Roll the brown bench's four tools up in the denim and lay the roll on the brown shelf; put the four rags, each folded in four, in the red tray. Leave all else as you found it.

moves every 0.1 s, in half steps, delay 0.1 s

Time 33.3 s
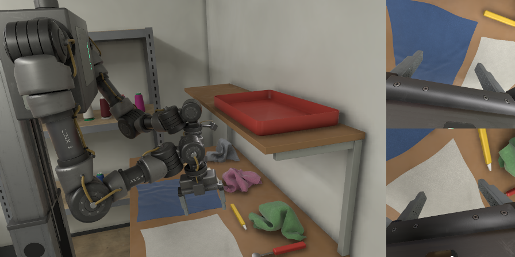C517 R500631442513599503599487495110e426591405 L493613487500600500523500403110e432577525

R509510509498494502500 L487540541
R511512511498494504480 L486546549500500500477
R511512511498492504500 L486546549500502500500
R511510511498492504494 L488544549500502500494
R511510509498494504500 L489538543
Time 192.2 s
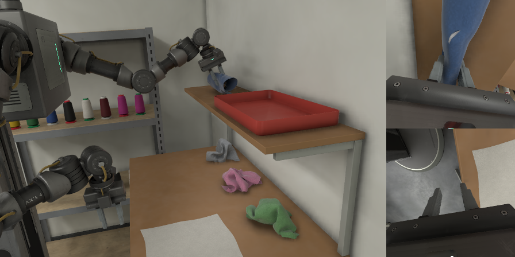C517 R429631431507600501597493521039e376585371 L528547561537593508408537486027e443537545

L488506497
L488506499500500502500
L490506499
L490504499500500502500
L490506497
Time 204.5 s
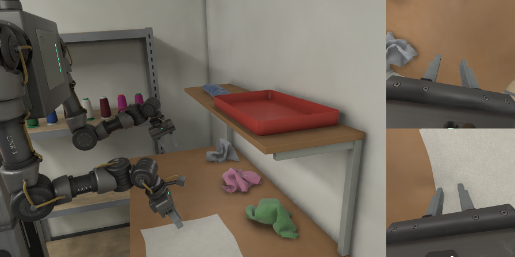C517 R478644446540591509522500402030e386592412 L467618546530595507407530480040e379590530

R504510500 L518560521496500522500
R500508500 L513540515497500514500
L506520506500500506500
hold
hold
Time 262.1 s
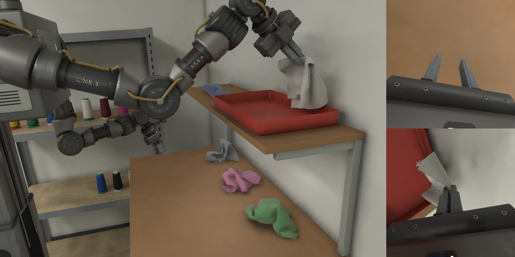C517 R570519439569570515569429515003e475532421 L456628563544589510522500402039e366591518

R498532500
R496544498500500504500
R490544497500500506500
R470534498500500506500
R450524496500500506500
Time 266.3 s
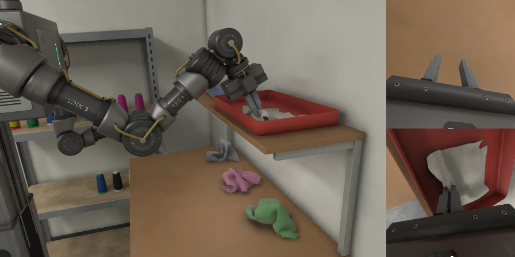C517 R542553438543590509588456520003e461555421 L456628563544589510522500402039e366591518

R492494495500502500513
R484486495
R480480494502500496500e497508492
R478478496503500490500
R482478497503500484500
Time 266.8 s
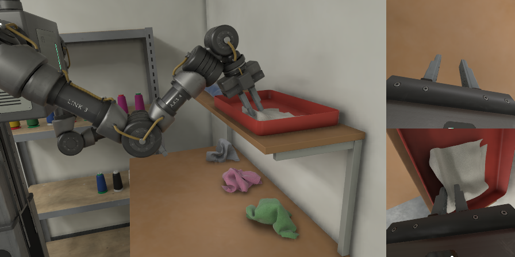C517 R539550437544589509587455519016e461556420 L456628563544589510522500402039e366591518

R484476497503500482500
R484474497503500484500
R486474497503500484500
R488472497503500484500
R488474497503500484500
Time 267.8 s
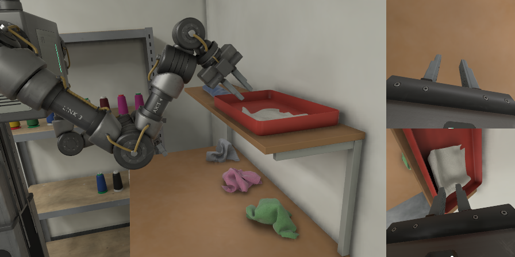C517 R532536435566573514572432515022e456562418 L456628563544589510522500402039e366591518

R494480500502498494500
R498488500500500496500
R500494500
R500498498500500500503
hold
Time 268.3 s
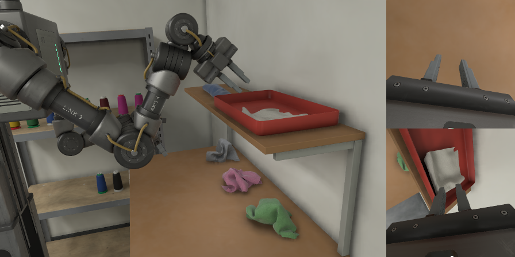C517 R531532435570569515568428515022e456562418 L456628563544589510522500402039e366591518

hold
hold
hold
R474500496503500490500
R448502492504500478504
R423512488506502472500
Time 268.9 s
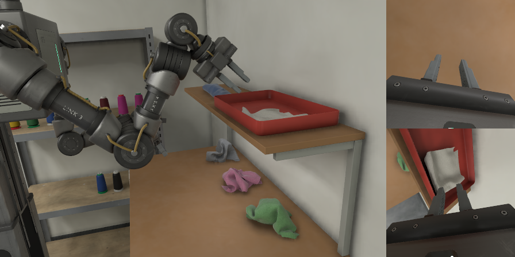C517 R529532435572568516566426514025e455564418 L457629563544589510522500402039e366591518

R413522485506500472503
R419538490501498482500
R436554495496498496500
R448580498492496505500
R454602500487492511504
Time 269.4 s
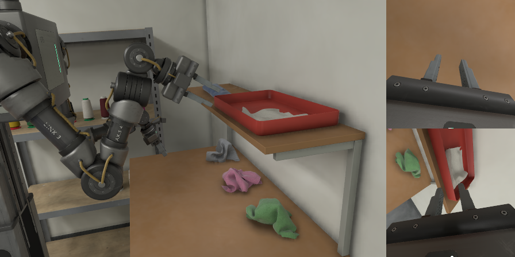C517 R509539432583554517552416513032e434580411 L456628562544589510522500402039e366591518

R460612503483488513500
R467612506481486513500
R479600506479486510500
R489588509479486508500
R495578510477482506500
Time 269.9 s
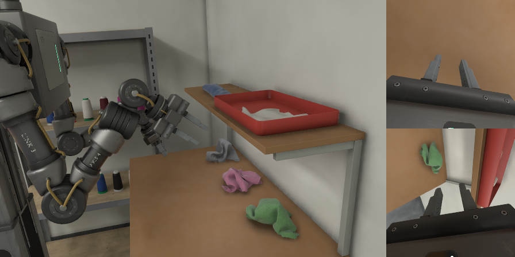C517 R500566433575564516558424531036e412589402 L456628563544589510522500402039e366591518

R497572512477480506503
R497568512476478504500
R497564514474476504500
R497562514474472504500
R499558514474472502500
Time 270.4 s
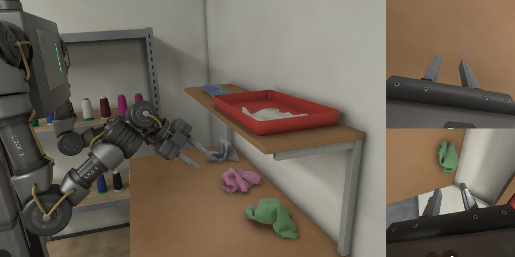C517 R499585436569571514553437556039e408589392 L456628563544589510522500402039e366591518

R499556516474472500500
R501554512474472498500
R503552514478474496500
R505552516478474496503
R513548517478474496500
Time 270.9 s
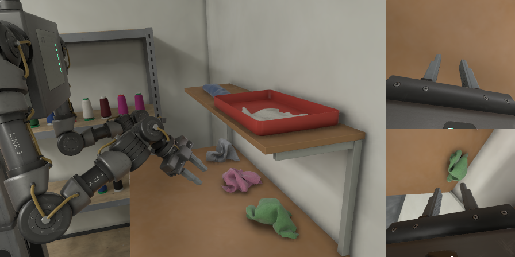C517 R499600439566574514536452580039e414584377 L456628563544589510522500402039e366591518

R516548521478474494500
R524544522479474492500
R529542520479474492500
R534540523479474492500
R534538523479476490500
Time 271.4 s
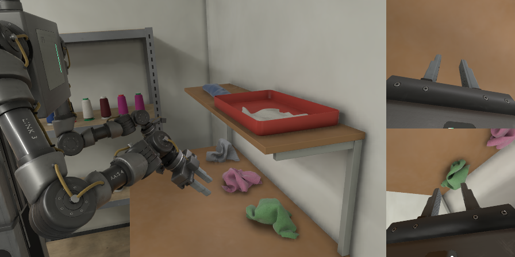C517 R505612444567573514513469594042e432573367 L456628563544589510522500402039e366591518

R531528518485480491500
R521516514488486493500
R512508507
R502502502
hold
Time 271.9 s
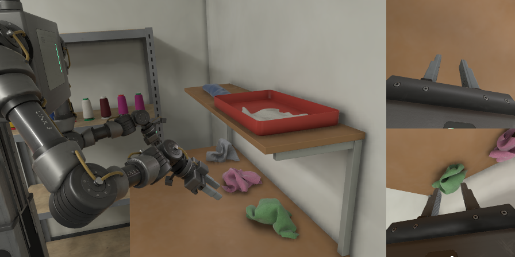C517 R512618448569570515497482598042e440569370 L456628563544589510522500402039e366591518

hold
R508512503498498500503
R520526506496496500504
R529542508494492500500
R535550509492492497500
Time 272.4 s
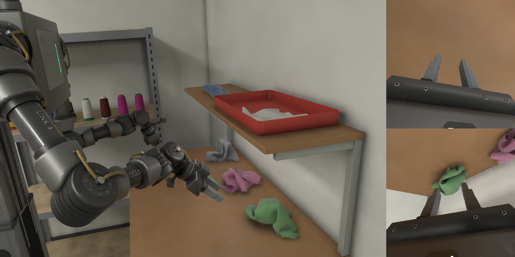C517 R513621449569571515496483598046e441569372 L456628563544589510522500402039e366591518

R537554511492492497500
R539554513492492497503
R537554511492492499500
R537552511492492499500
R529542508492492499500
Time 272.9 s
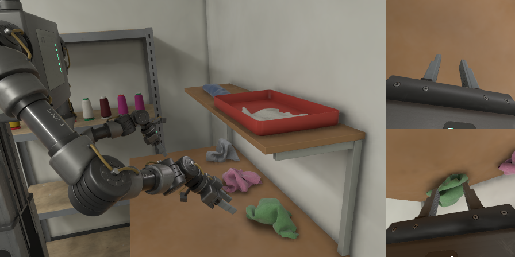C517 R523635451569570515489490599049e445570382 L456628563544589510522500402039e366591518

R520528506
R510514503498498500500
hold
hold
hold
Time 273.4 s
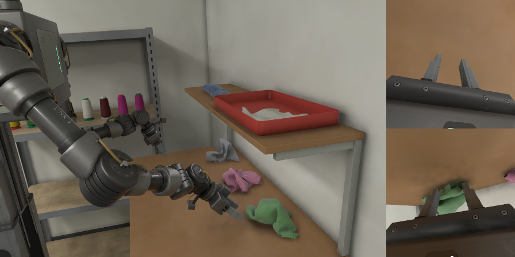C517 R528642453569571515485494599049e447570389 L456628563544589510522500402039e366591518

hold
R504504500498498498500
R508506503498498496500
R508508505498498494497
R510506503498498494500
R510506503498498494500
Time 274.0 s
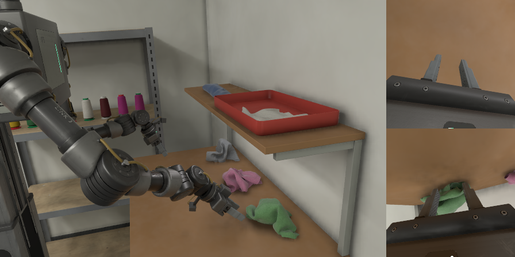C517 R529643453570570515484495599049e448570390 L456628563544589510522500402039e366591518

R510504503498498494500
R510506505
R510506503500498496500
R510506503500498494500
R510504503
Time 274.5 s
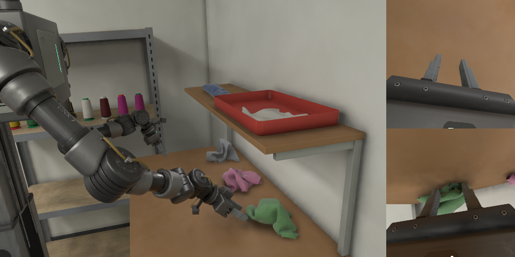C517 R532644454573566516481497598046e448570393 L456628563544589510522500402039e366591518

R510502503500500496500
R510502503
R510504503500500498500
R512502503500500498500
R512502503500500498500
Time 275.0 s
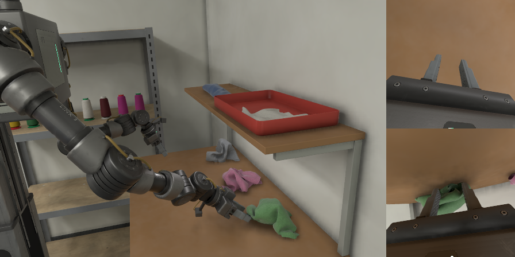C517 R535645455575564517481497598046e449570397 L456628563544589510522500402039e366591518

R512502501500500498500
R512502503500500498500
R512502503500500498500
R512500503500500498500
R510502501
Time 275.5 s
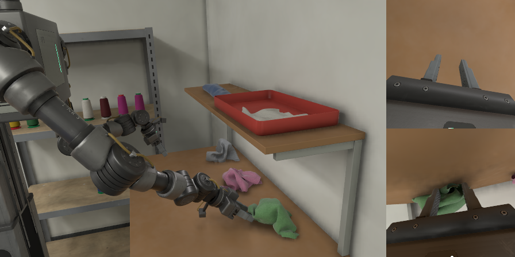C517 R538646456576562517481497598046e449570401 L456628563544589510522500402039e366591518

R510500503
R512500503
R510500503500500498500
hold
hold
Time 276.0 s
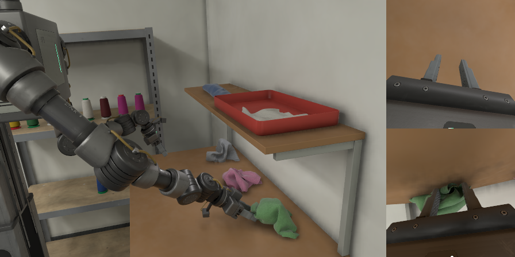C517 R541646456577562517481497598046e450569404 L456628563544589510522500402039e366591518

hold
R500500500500500500490
R500500500500500500490
R500500500500500500490
R500500500500500500490
R500500500500500500490
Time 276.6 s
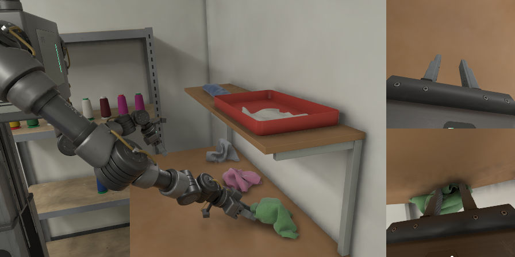C517 R541646456577561517480497598036e450569404 L456628563544589510522500402039e366591518

R500498500500500500490
R500498500500500500490
R500500500500500500492
R500500500500500500492
R500500500500500500492
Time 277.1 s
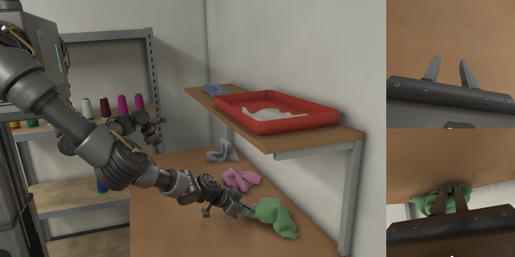C517 R541646456577561517480497598016e450569404 L456628563544589510522500402039e366591518

R500500500500500500494
hold
hold
hold
hold
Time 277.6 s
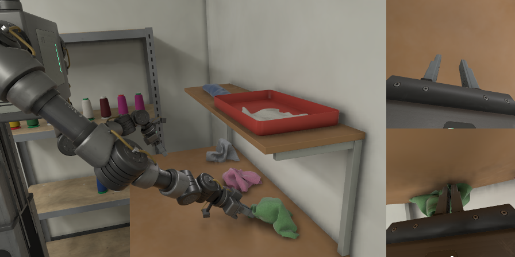C517 R541646456577561517480497598005e450569404 L456628563544589510522500402039e366591518

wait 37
R482492497500500502500
R460484493502502504500
R439474487504504506500
R425466488508506507500
R415460487511510509500
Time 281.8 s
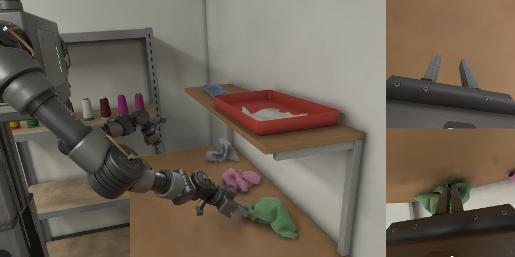C517 R534643455576563516482496598005e448570395 L456629563544589510522500402039e366591518

R410460491513514511500
R412460493515516513500
R414460495517518513500e459514457
R426458498519520513500
R440456503519520512500
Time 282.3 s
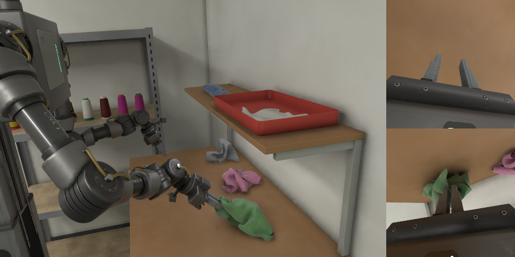C517 R511633452571569516495483598005e439573378 L456628563544589510522500402039e366591518

R455454509521520510500
R461452513523520510500
R467452514525520510500
R469450516525520510500
R471448518527520510500
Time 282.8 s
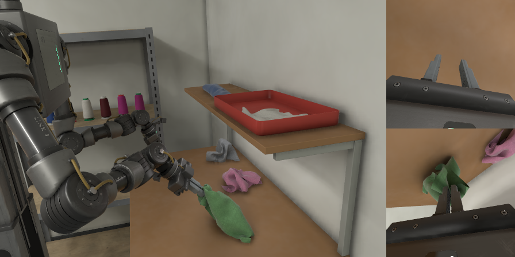C517 R499622454567572517513466593005e432575374 L456628563544589510522500402039e366591518

R472446520531520512500
R476446520531520512500
R480446521531518510500
R486442523529518510500
R490442521529520510500
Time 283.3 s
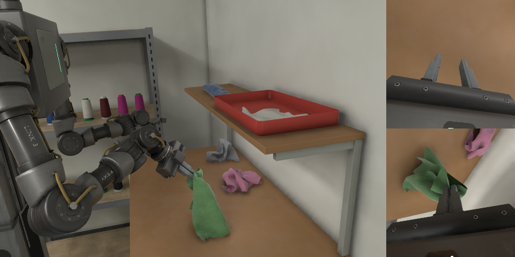C517 R492606460563573526535444575003e420583379 L456628563544589510522500402039e366591518

R492440521529520510500
R494438522527520510500
R496436522527520510500
R500432520527520510500e497502564
R500434520527520510500e512498551
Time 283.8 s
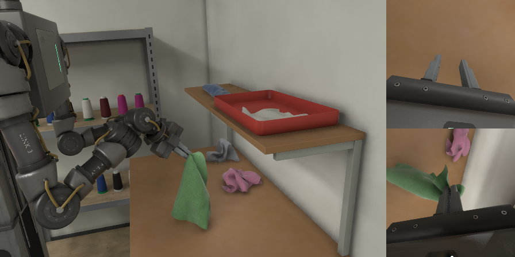C517 R489591465561572534552431551003e407590400 L456628563544589510522500402039e366591518

R500430522527520510500e527494540
R502430522527520510500e533492539
R504426522527520510500e537488537
R506426525527520510500
R508428525527518508500
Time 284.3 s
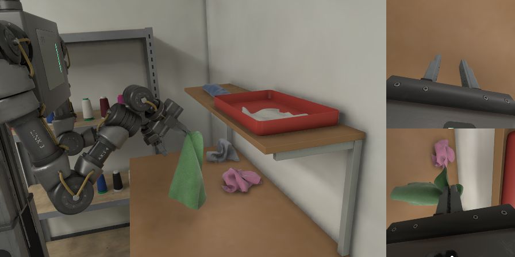C517 R490572471561568540565428522003e413588413 L456628563544589510522500402039e366591518

R508442521522514506495
R507458513516510505500
R504476506508506503500
R502492502
R500498500500500500500
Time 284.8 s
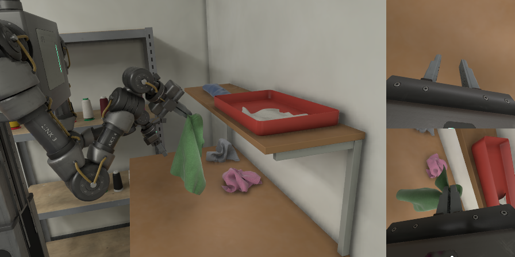C517 R491559475562564545571430502003e421585420 L456628563544589510522500402039e366591518

R500500500
hold
hold
hold
hold
